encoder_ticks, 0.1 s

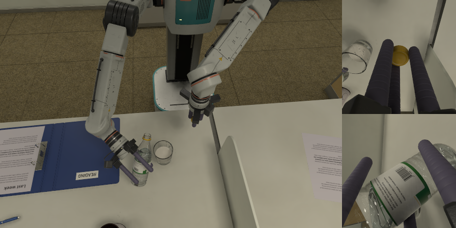R joints 112 11 -14 63 117 -68 91, 875 -282 95, 66 64 -40, 58 -77 -28, 82. L joints 118 -8 46 52 -11 -91 82, 708 -76 166, 0 0 -100, -22 97 0, 30. Torso joints 618. Camera 1116 -218 880, -53 6 -85, 9 100 1
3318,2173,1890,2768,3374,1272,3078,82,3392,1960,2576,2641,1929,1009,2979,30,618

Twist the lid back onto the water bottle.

3372,2195,1863,2858,3348,1228,3139,59,3394,1961,2576,2642,1930,1007,2982,18,618
